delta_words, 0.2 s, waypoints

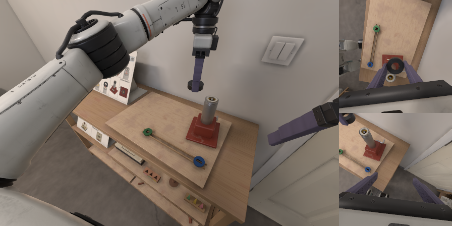R 292 220 157, 7 92 38, 98 0 -18, 128. L 98 230 432, 0 100 0, 19 0 98, 58. Base. Head 21 41. Camera 460, 0 65 76, 100 0 0

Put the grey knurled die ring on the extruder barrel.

R right 0 tipaway 0 L right 34 up 11 near 26 ccw 6 close 10 B500500500 E500500
